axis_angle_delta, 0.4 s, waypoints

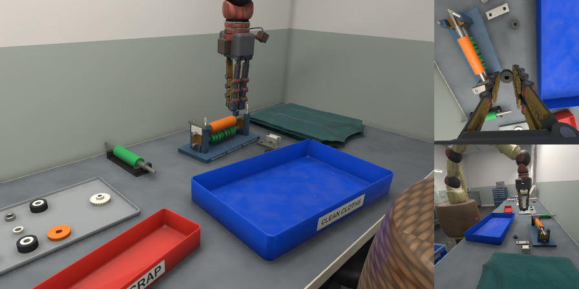R 702 -124 178, 0 0 -100, -99 12 0, 25. Base. Camera 28 470 434, 72 -58 -39, -62 -79 2

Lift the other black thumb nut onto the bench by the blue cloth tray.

position: -3.0 -2.7 -0.1; rotation: 0.00 0.00 -1.00 42.6; gripper: 1.6
base: 0.0 0.0 0.0
